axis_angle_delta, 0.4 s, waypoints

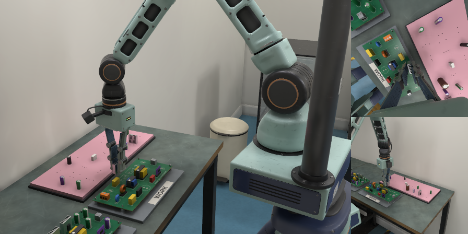R 448 153 54, 1 0 -100, 100 -5 1, 13. Base. Camera -236 931 630, 49 -78 -39, -85 -53 0

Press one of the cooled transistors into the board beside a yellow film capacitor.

position: -1.1 -0.5 -0.6; rotation: -0.01 0.01 1.00 11.1; gripper: 0.0
base: 0.0 0.0 0.0
